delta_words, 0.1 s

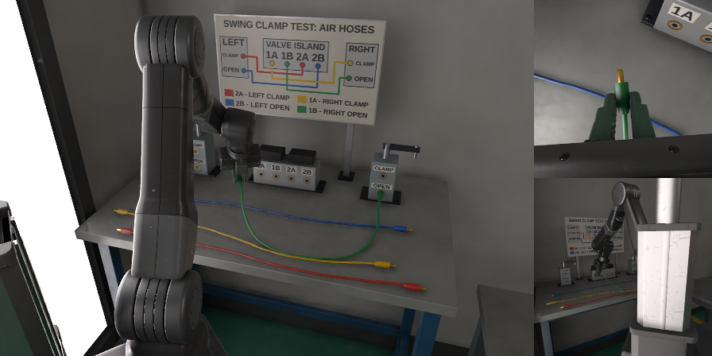R -89 617 1097, -7 91 42, 98 -1 19, 14. Base. Camera 1562, -1 49 87, 100 2 0

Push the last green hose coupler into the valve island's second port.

R right 33 down 10 near 4 cw 9 close 14 B500500500
